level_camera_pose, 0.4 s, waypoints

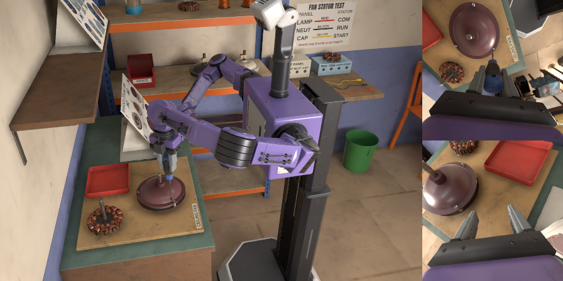R -219 900 1258, -47 71 -52, -75 0 67, 66. L -158 755 995, 0 100 -1, 90 -1 -43, 33. Base. Camera 988, -1 55 84, 100 1 0
R445725564453571448425500567066 L460689499500600499590499457033 B500500500

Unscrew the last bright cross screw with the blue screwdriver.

L462690502500600499530499405000
